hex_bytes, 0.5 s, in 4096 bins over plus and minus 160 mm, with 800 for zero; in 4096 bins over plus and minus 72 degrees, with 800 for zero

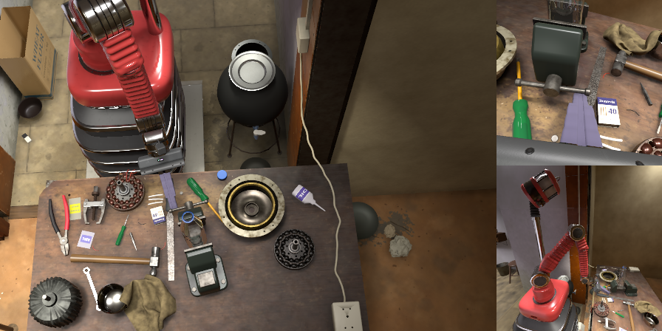R -253 1594 540, 20 61 -77, -97 0 -26, 0. Camera 2101, -2 92 39, 100 2 0

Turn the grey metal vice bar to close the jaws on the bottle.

965833713800800800FFF
